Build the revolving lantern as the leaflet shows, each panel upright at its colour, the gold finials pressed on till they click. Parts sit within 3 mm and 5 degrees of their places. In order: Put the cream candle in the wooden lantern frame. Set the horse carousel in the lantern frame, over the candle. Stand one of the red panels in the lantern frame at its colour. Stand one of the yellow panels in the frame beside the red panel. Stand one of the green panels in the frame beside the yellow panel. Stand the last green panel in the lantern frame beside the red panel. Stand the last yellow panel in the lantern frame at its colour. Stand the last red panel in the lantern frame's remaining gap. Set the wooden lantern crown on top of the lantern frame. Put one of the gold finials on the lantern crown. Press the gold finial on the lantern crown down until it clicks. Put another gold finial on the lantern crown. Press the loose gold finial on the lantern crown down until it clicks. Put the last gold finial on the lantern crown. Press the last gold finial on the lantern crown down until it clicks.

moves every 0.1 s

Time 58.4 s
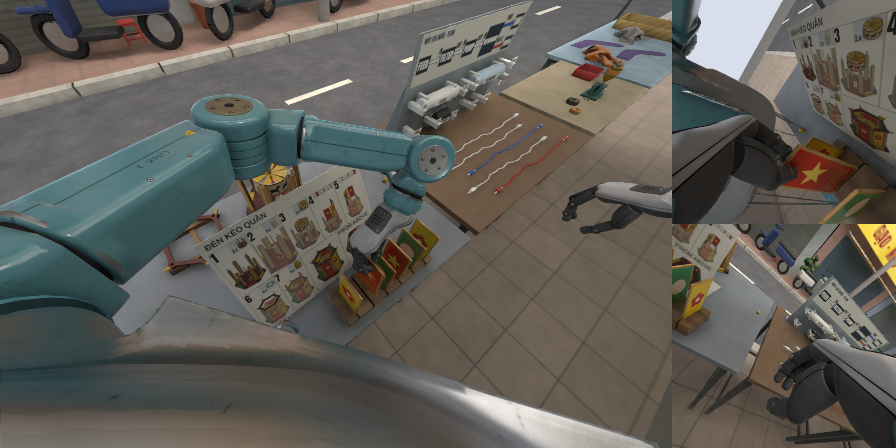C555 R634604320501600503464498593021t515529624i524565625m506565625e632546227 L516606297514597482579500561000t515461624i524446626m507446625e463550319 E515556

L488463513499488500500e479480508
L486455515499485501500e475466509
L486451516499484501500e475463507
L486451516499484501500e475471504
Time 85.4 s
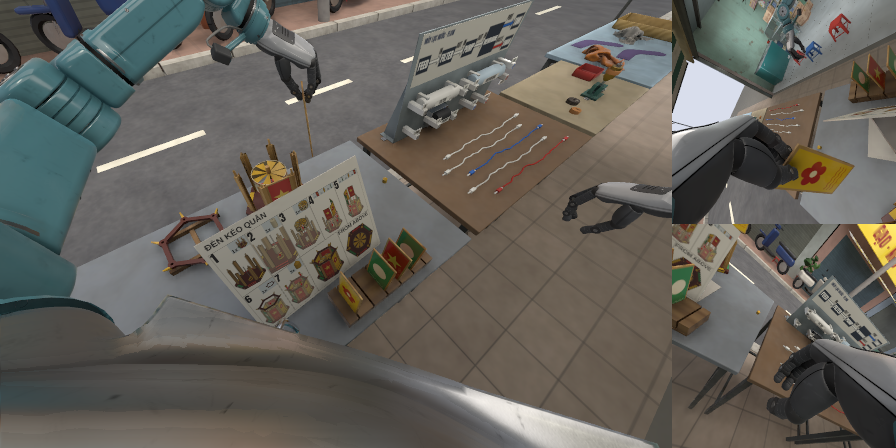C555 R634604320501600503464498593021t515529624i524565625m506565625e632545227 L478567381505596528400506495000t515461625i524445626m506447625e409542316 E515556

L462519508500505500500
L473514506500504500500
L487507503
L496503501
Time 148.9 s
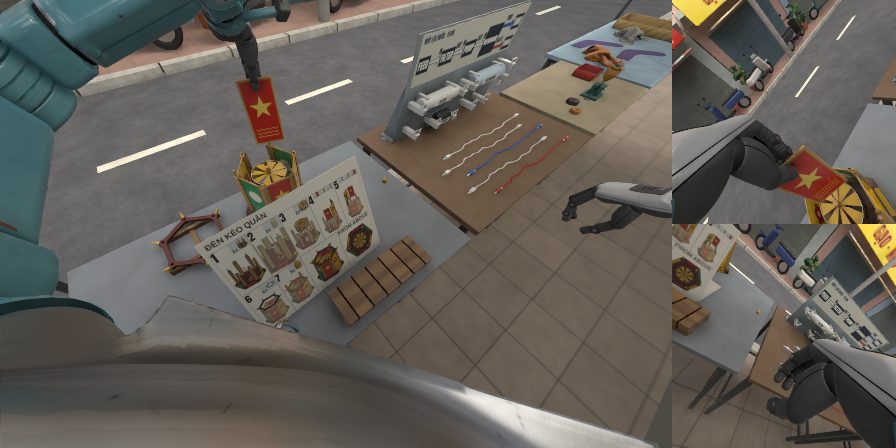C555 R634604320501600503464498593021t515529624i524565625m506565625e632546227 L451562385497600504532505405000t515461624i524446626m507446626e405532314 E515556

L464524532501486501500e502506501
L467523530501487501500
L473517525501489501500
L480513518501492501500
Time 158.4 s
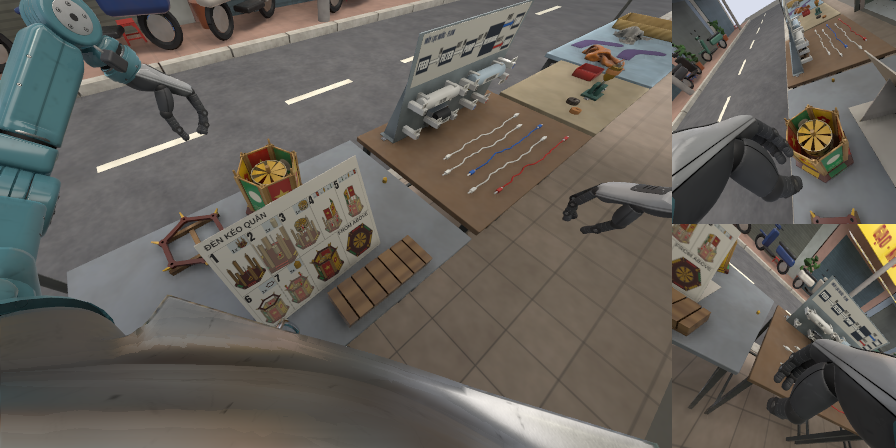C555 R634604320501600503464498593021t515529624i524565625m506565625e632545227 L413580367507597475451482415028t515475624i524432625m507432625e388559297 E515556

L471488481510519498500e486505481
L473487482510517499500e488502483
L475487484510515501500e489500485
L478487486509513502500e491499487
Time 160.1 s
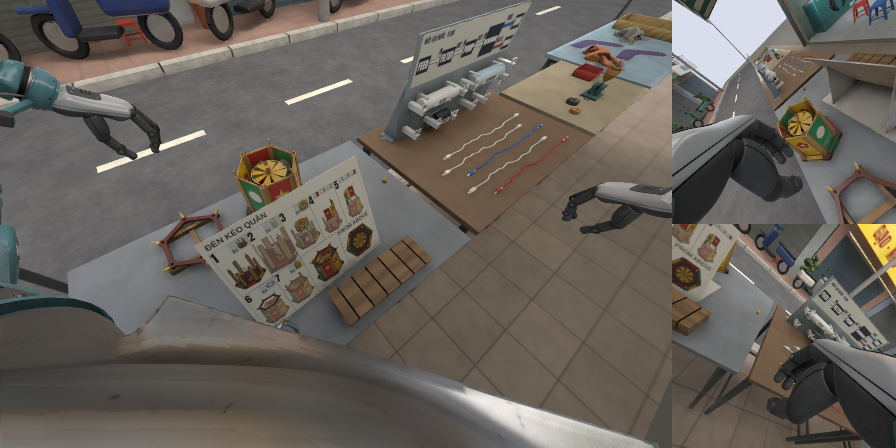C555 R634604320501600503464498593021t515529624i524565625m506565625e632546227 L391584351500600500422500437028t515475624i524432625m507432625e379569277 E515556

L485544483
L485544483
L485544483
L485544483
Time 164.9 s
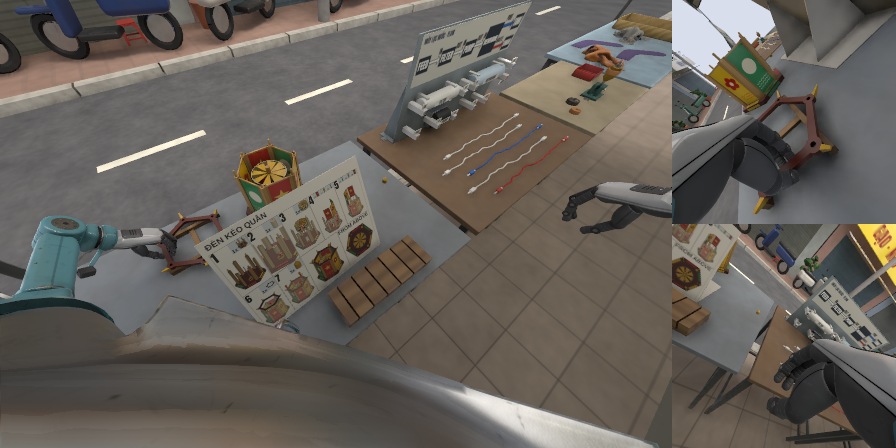C555 R634604320501600503464498593021t515529624i524565625m506565625e632546227 L369657326500600500423500437008t515465624i524442625m506442625e389592260 E515556

Lt503475490
hold
hold
L500493500
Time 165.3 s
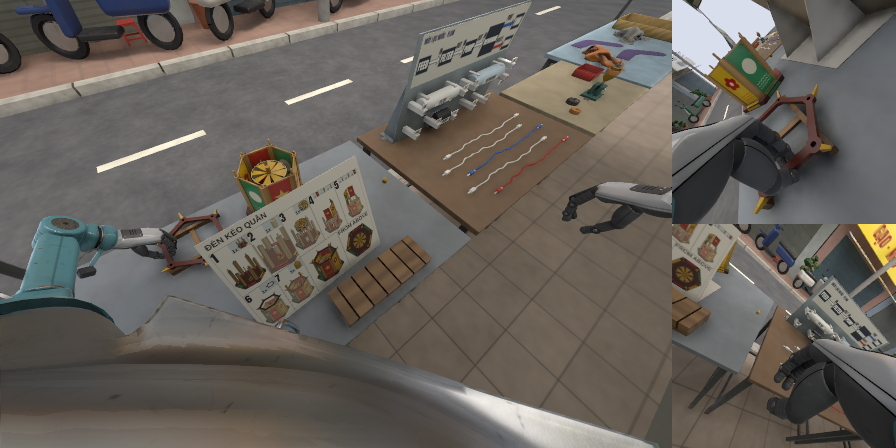C555 R634604320501600503464498593021t515529624i524565625m506565625e632546227 L369657326500600500423500437008t515466624i523442625m508442625e389592260 E515556

L500485500
L500479500
L500476500
L500479500
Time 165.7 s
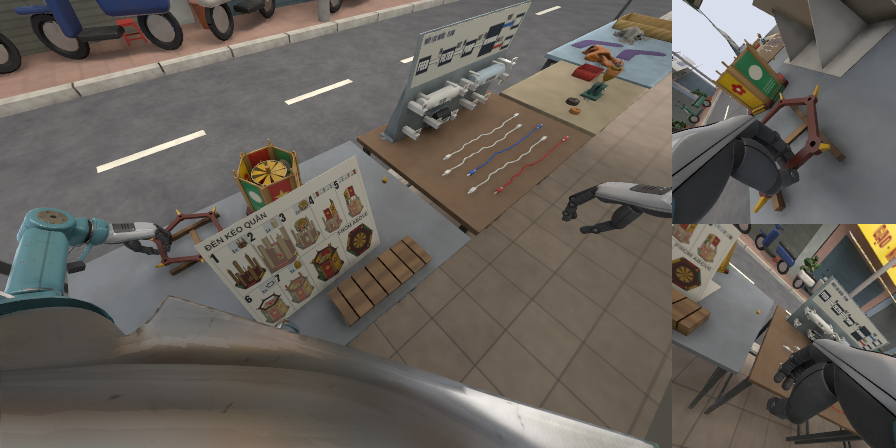C555 R634604320501600503464498593021t515529624i524565625m506565625e632546227 L369649326500600500423499437008t515465624i523442625m508442626e388591257 E515556

L500484500
L500491500
L500496500
L500499500500500499500
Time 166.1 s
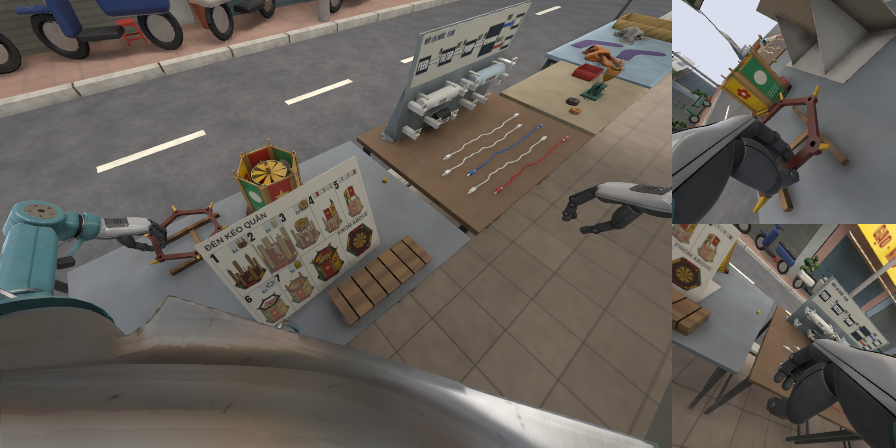C555 R634604320501600503464498593021t515529624i524565625m506565625e632546227 L369644326500600500423499437008t515465624i523442625m508442626e387590256 E515556

hold
hold
L505489503500498500500
L510477506501497500500
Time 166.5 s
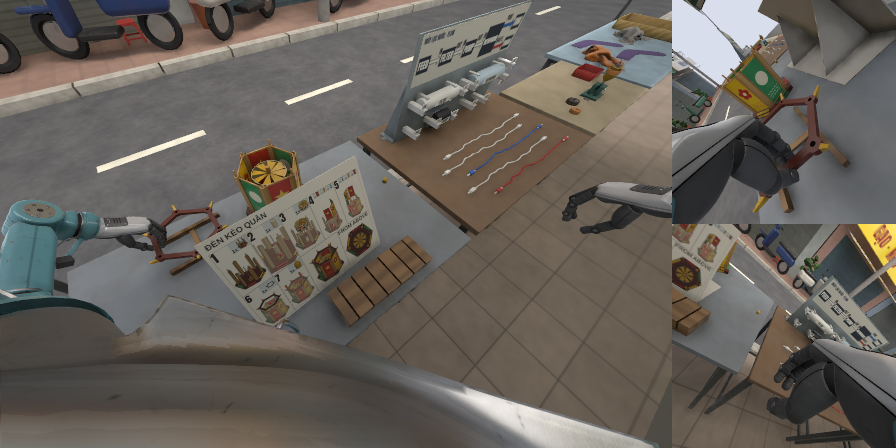C555 R634604320501600503464498593021t515529624i524565625m506565625e632546227 L370642327500600499423500436008t515465624i524442625m508442626e387590255 E515556

L516465509501496500500
L519458510501495499500
L521454512501494499500
L521453512501494499500
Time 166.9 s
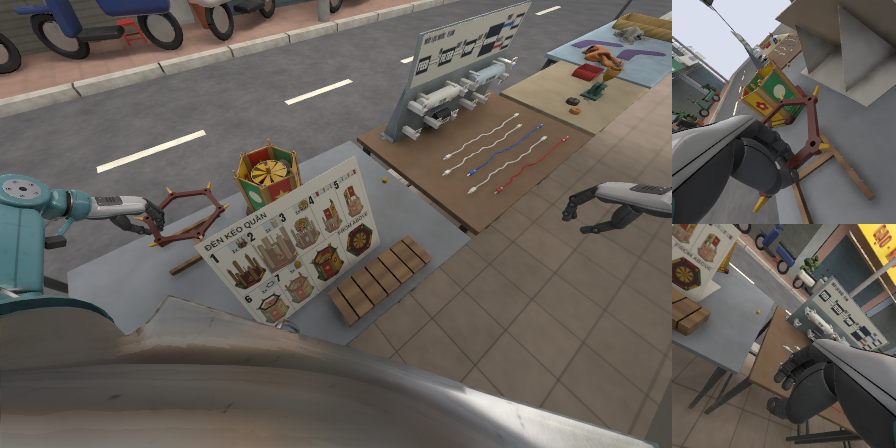C555 R634604320501600503464498593021t515529624i524565625m506565625e632546227 L378625331500600501428501430008t515465624i524442625m508442626e386589253 E515556

L522453512501494499500
L523455513501494499500
L526459516501493499500
L531464518501493499500
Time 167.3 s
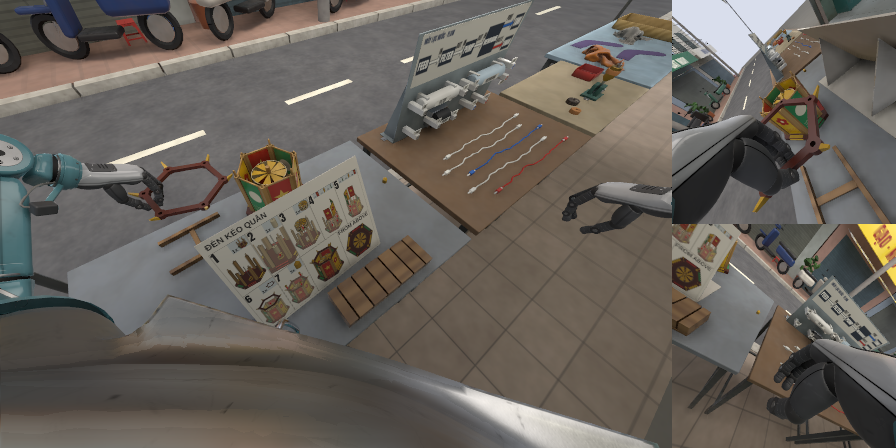C555 R634604320501600503464498593021t515529624i524565625m506565625e632546227 L388606337500600502435502424008t515465624i524442625m508442626e384587257 E515556

L537476521501494499500e503500519
L542489524501494499500
L545497526502494499500
L546500526502494499500
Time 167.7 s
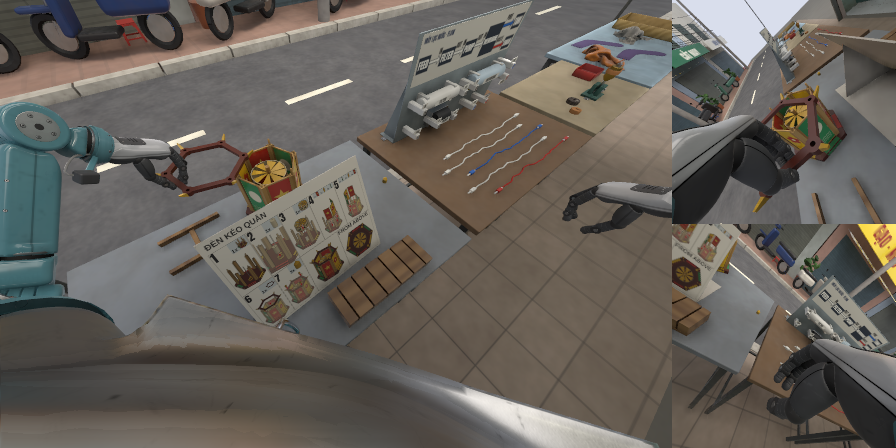C555 R634604320501600503464498593021t515529624i524565625m506565625e632545227 L405599347501600504443503418008t515465624i524442625m508442626e386587265 E515556

L546504526501494499500
L545508526501494499500
L544511525502494499500e522510523
L542512524502494499500e526512522
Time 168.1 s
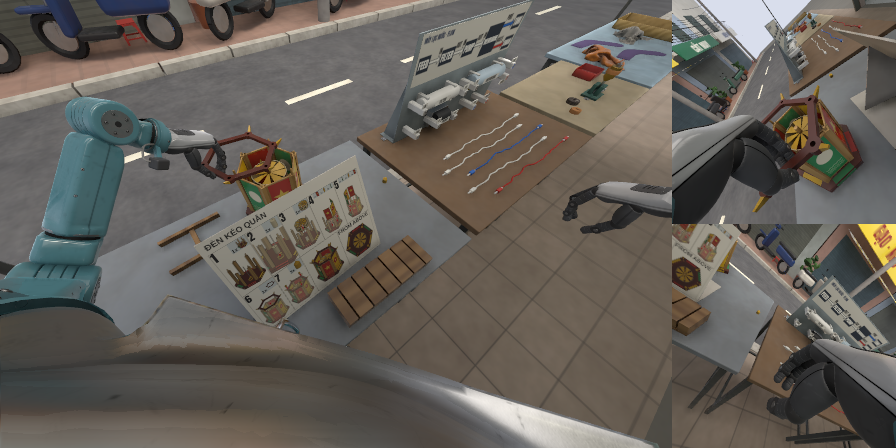C555 R634604320502600503464498593021t515529624i524565625m506565625e632545227 L424602358501600505450505413008t515465624i524442625m508442626e393589276 E515556

L535511520502495500500
L525508514501497500500
L513504507
hold
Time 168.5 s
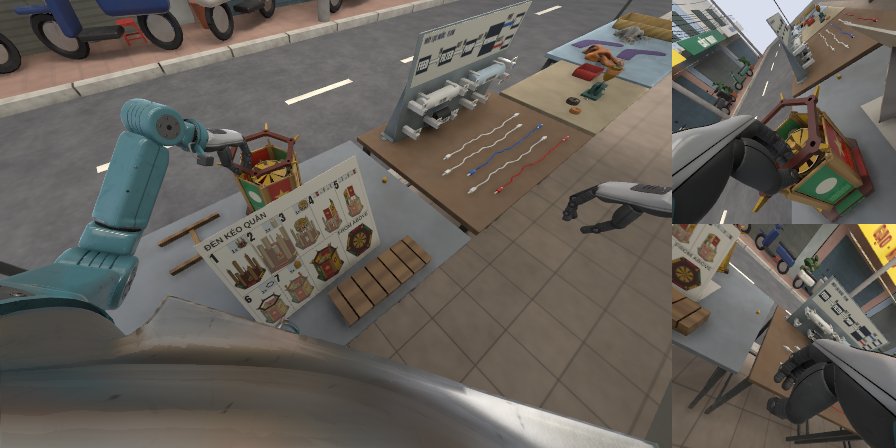C555 R634604320501600503464498593021t515529624i524565625m506565625e632545227 L435605364500600506455505411008t515465624i524442625m508442626e400591282 E515556

hold
Li498511496m498514493
L500500500501500500500
hold
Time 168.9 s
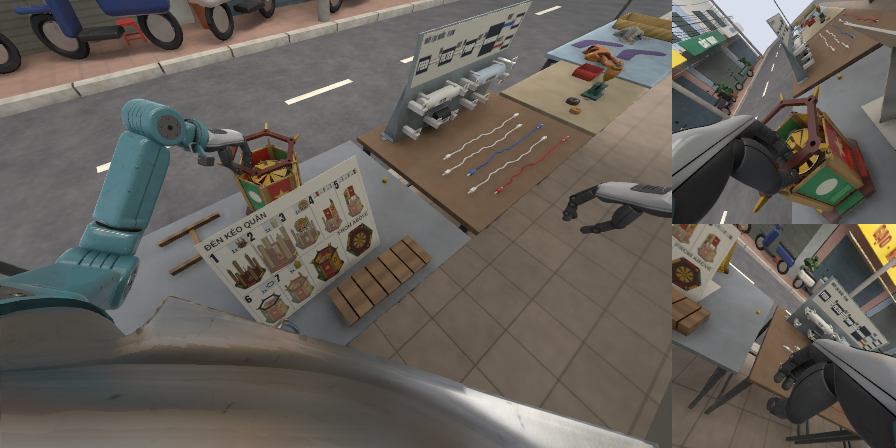C555 R634604320501600503464498593021t515529624i524565625m506565625e632545227 L436605365500600506455506411008t515465624i524442625m508442626e400591282 E515556

hold
L500505500500499500500
L500509501
L500510501
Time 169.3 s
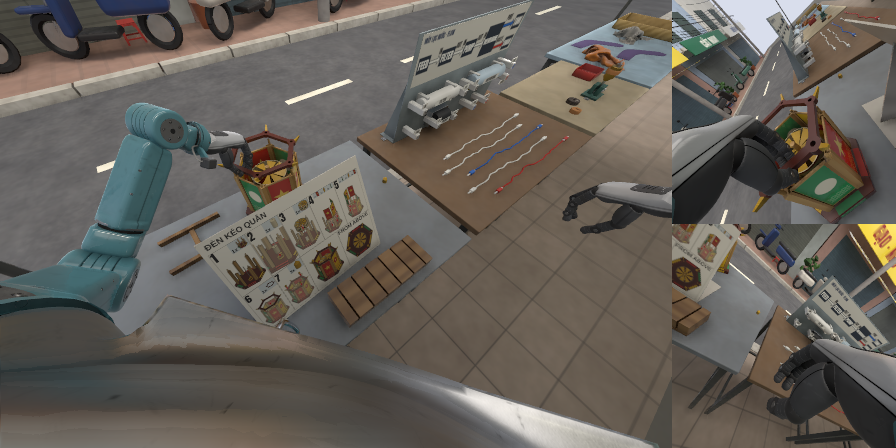C555 R634604320501600503464498593021t515529624i524565625m506565625e632545227 L436607365500600507456506411008t515465624i524442625m508442626e400592281 E515556

L499508500
L499506500
L500504500
L500503500
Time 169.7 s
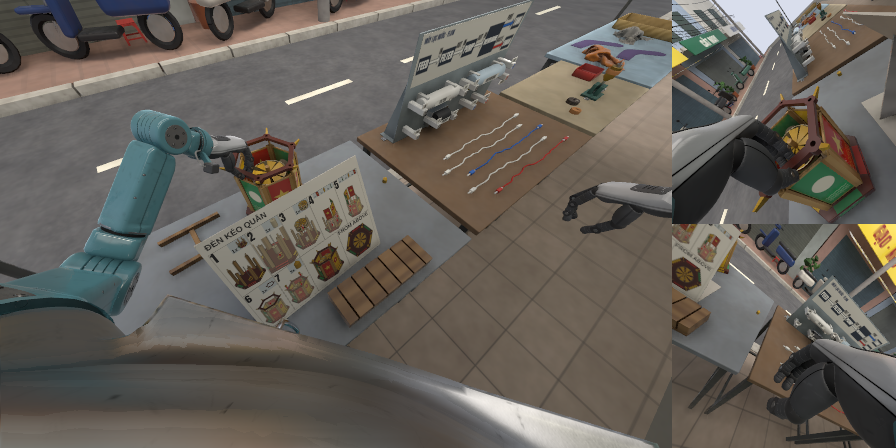C555 R634604320501600503464498593021t515529624i524565625m506565625e632545227 L435610365500600507456506411008t515465624i524442625m508442626e400593280 E515556

L500502500
L501501500
L501502500
L500502500
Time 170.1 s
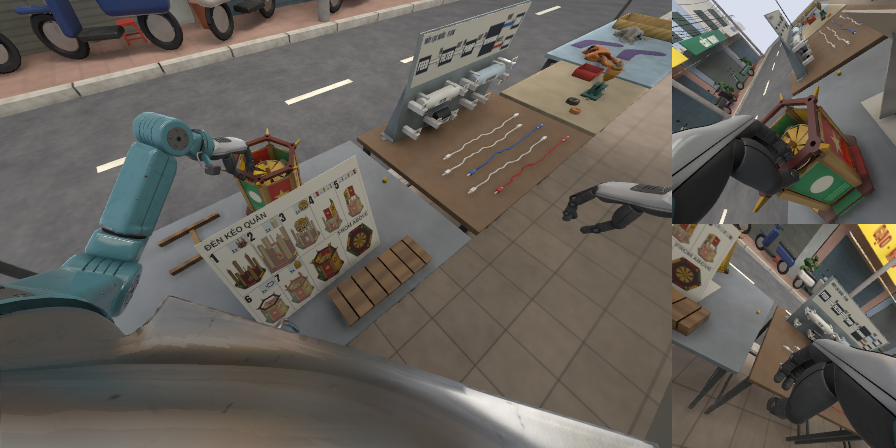C555 R634604320501600503464498593021t515529624i524565625m506565625e632545227 L436611365500600507456506411008t515465624i524442625m508442626e401593280 E515556

hold
L500501500
L500502500
hold
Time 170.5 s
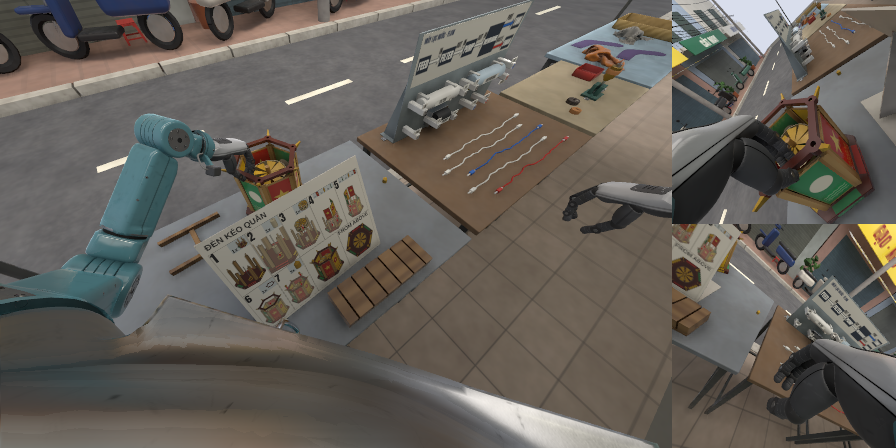C555 R634604320501600503464498593021t515529624i524565625m506565625e632545227 L436612365500600507456506411008t515465624i524442625m508442626e401594279 E515556

hold
hold
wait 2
L500502499501500499500
L500505499501499498500
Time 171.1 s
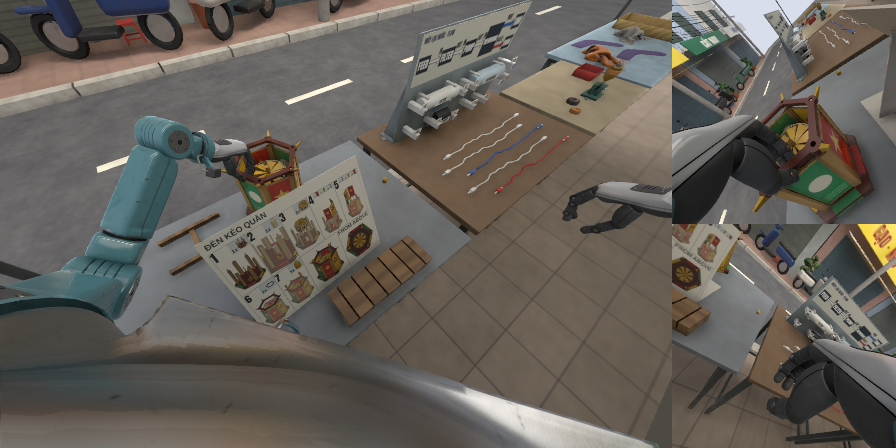C555 R634604320501600503464498593021t515529624i524565625m506565625e632545227 L436613365501600507456507411008t515465624i524442625m508442626e401594279 E515556

L500507499t503476490m497515492
L500507500
L500507500
L500507500
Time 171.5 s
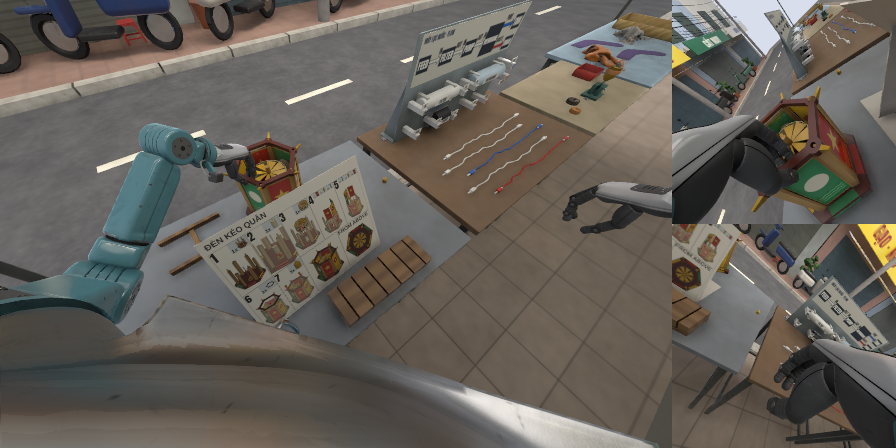C555 R634604320501600503464498593021t515529624i524565625m506565625e632545227 L436616365502600507456508410008t514465624i523442625m505442626e401595277 E515556

Lm500514493
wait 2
Lt502488496i499506498m500507497
L499499500t499500500i500501500m499500500
Lt500501500i500499500m500499500
L500497500t500501500i500498500m500499500
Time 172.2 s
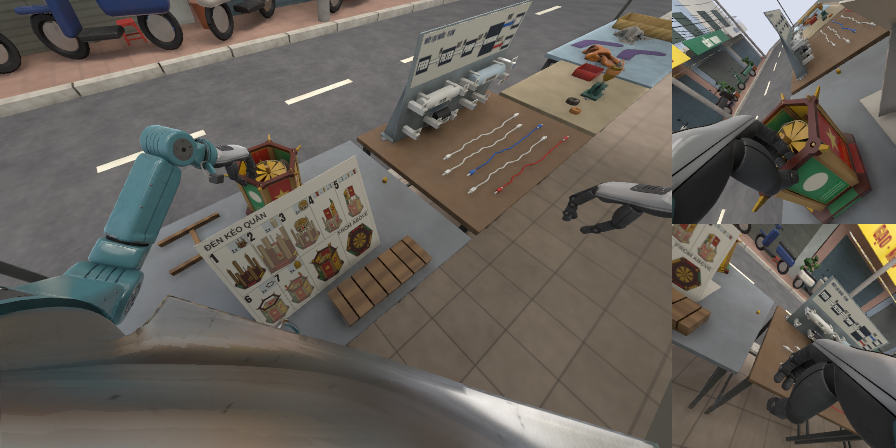C555 R634604320501600503464498593021t515529624i524565625m506565625e632545227 L436616365502600507456507410011t514467624i524441626m505440626e401595277 E515556

L500489500t500502500i500498500m500498500
L500481500t500502500i500497500m500498500
L500478500t501507500i500493500m500492499
L500480500t501506500m501494499
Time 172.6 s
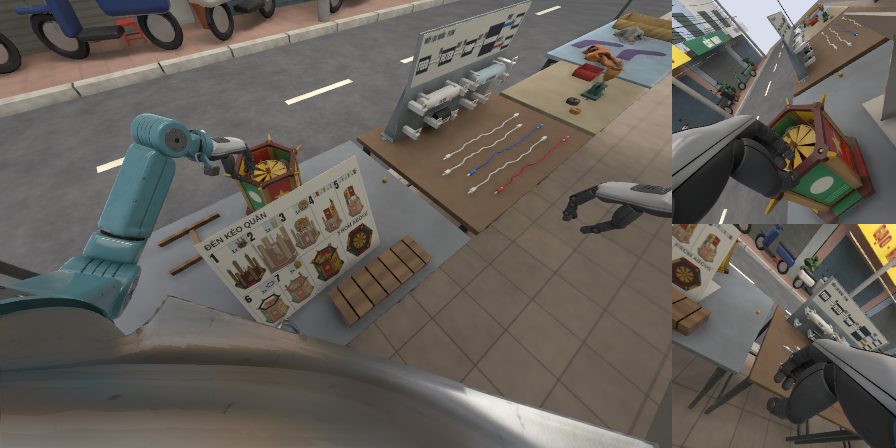C555 R634604320501600503464498593021t515529624i524565625m506565625e632545227 L436609365502600508456508410017t514469624i524437626m505437626e400593279 E515556

L500488500
L500496500
hold
hold
hold
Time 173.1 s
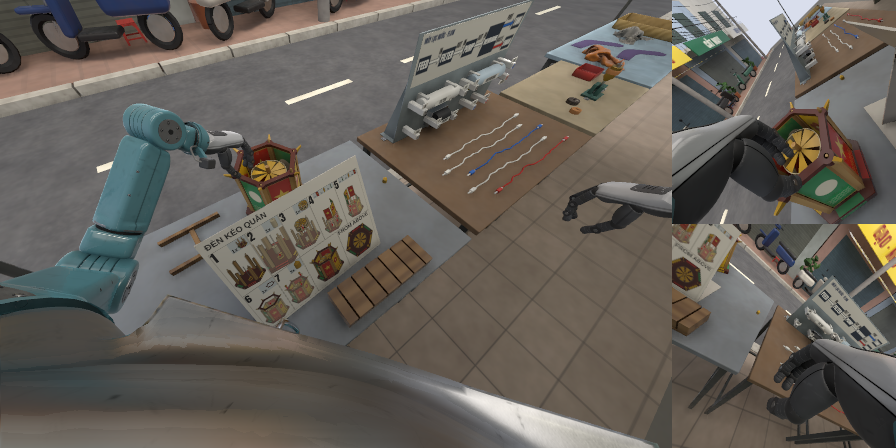C555 R634604320501600503464498593021t515529624i524565625m506565625e632545227 L436606365502600507456508410026t515474624i524432626m506433625e400592280 E515556

L495500489500502500500t500502500i500498500m501498500
L489500477499503500500
L484500465499504500500t500502500
L480500458499505500500m500499500e483502462
